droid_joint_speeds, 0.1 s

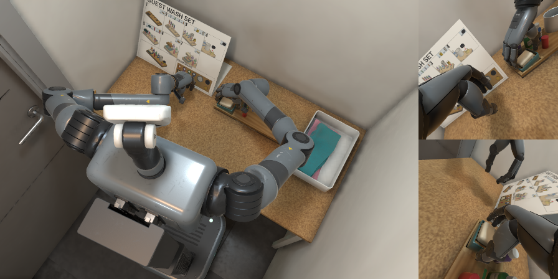R joints 53 32 -76 73 94 -39 -47, 558 -12 61, -1 0 -100, 12 99 0, 76, tips 17 3 124, 28 98 123, 6 94 125, -16 90 121. L joints 18 57 -57 116 11 -54 63, 497 162 129, -1 0 -100, -98 19 1, 36, tips 17 -20 124, 26 -72 125, 6 -73 125, -15 -73 121. Torso joints 815. Base. Camera -107 -219 1408, 33 15 -93, 41 -91 0

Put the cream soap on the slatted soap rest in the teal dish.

[0.02, 0.06, 0.00, 0.11, -0.04, -0.01, 0.09, 0.26, 0.000, 0.000, 0.000, 0.001, -0.015, -0.002, 0.000, 0.000, 0.000, 0.000, 0.000, 0.000, 0.00, -0.03, -0.01, 0.00, -0.02, -0.02, 0.01, 0.63, 0.000, 0.000, 0.000, 0.000, 0.000, 0.000, 0.000, 0.000, 0.000, 0.000, 0.000, 0.000, 0.000, 0.000, 0.000, 0.00]
